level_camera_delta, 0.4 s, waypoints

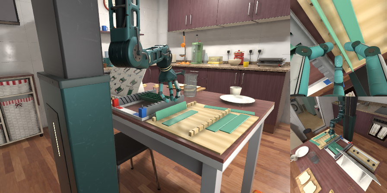R 129 233 798, 16 98 -15, -26 -10 -96, 28, tips 0 -22 153, 19 11 152, -19 11 152. Base. Camera 322, -1 26 97, 100 2 0

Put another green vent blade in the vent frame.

R497512502501507503501i500500500m500501500 B500500500
